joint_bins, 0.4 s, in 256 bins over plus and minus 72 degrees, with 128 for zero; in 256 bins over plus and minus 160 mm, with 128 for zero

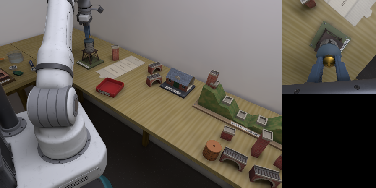R joints -62 48 63 0 70 95, 381 598 978, 0 -1 -100, -55 -83 1, 23. Torso joints 482. Base. Camera 24 -453 1430, 46 63 -63, 84 -55 6

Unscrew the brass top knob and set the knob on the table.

128 127 129 127 126 43 0 128 128 128 128
